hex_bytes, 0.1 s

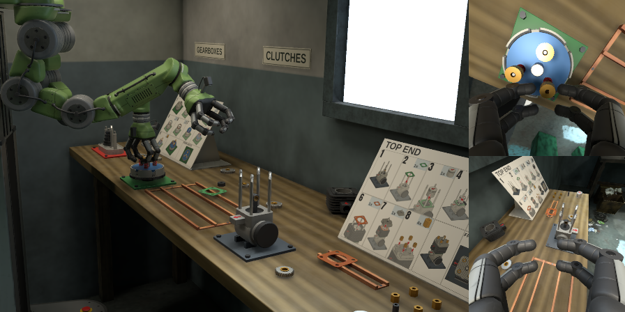R -33 278 1491, 61 59 -54, -66 0 -75, 28, tips 18 -22 131, 18 22 131, -18 21 130, -18 -22 130. L -322 465 1829, 0 100 0, 82 0 -57, 29, tips 18 22 131, 18 -23 130, -18 -20 130, -18 20 130. Base. Camera 548, 0 23 97, 100 -1 0

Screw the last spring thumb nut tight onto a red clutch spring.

800800800800800800C74800800800800800800800800800800800800800800800800800800CAC800800800800800800800800800800800800800800800
